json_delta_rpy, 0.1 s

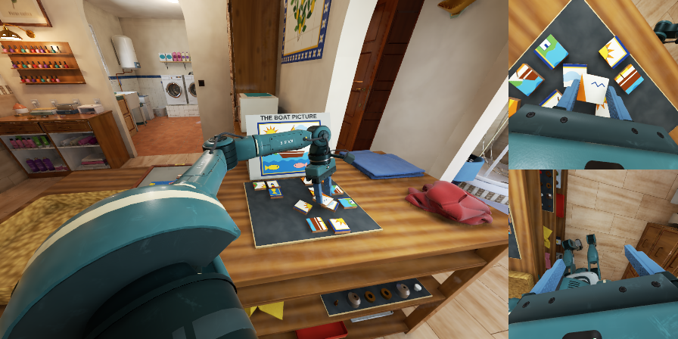R 357 -214 398, 0 0 -100, 0 -100 0, 110. L 529 331 70, 5 -31 -95, -99 -15 0, 49. Base. Head 57 30. Camera 79 76 440, 47 73 -50, 84 -55 0

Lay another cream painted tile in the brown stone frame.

{"left": {"position": {"x": -14.5, "y": 22.3, "z": -0.1}, "rotation": {"roll": -0.2, "pitch": 0.0, "yaw": 6.4}, "grip": 0.39}}
